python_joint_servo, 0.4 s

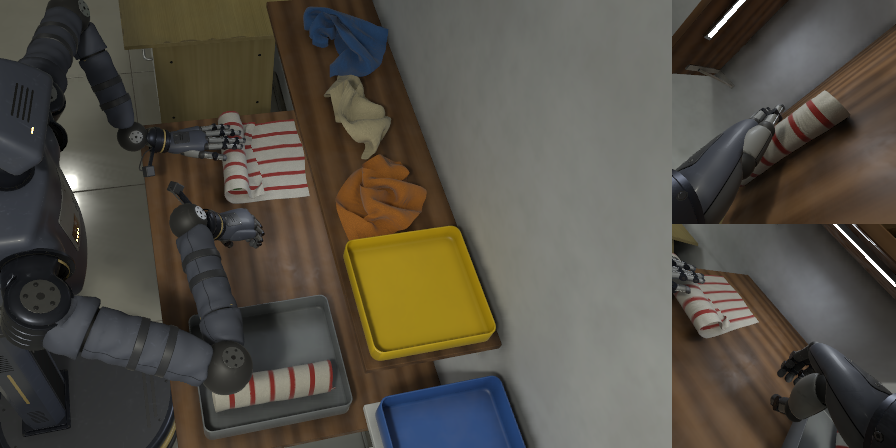R joints 73 25 -90 124 32 -84 80, 448 20 1012, 9 3 -100, 94 34 9, 26, tips 15 26 124, 21 67 125, 4 67 125, -12 68 122, -27 70 109. L joints 58 77 -120 119 -50 -56 130, 434 340 881, 52 -1 -85, -85 3 -52, 28, tips 56 -104 74, 27 -143 97, 4 -150 106, -18 -145 97, -40 -123 85. Torso joints 780. Base. Camera 297 -816 2424, 23 50 -84, 97 -23 12
right.servo_j([1.272, 0.435, -1.573, 2.157, 0.551, -1.465, 1.391])
right.gripper.move(0.026)
right.move_thumb(0.015, 0.026, 0.124)
right.move_index(0.021, 0.067, 0.125)
right.move_middle(0.004, 0.067, 0.125)
right.move_ring(-0.012, 0.068, 0.122)
right.move_little(-0.027, 0.070, 0.109)
left.servo_j([1.014, 1.341, -2.097, 2.072, -0.870, -0.984, 2.267])
left.gripper.move(0.028)
left.move_thumb(0.056, -0.104, 0.074)
left.move_index(0.027, -0.143, 0.097)
left.move_middle(0.004, -0.150, 0.106)
left.move_ring(-0.018, -0.145, 0.097)
left.move_little(-0.040, -0.123, 0.085)
torso.move(0.780)
base.move(0.000, 0.000, 0.000)

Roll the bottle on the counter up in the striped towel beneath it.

right.move_index(0.021, 0.067, 0.126)
right.move_ring(-0.012, 0.067, 0.122)
right.move_little(-0.027, 0.069, 0.109)
left.servo_j([1.005, 1.330, -2.096, 2.061, -0.874, -0.990, 2.274])
left.move_thumb(0.056, -0.104, 0.075)
left.move_index(0.027, -0.144, 0.097)
left.move_middle(0.004, -0.153, 0.102)
left.move_ring(-0.018, -0.144, 0.098)
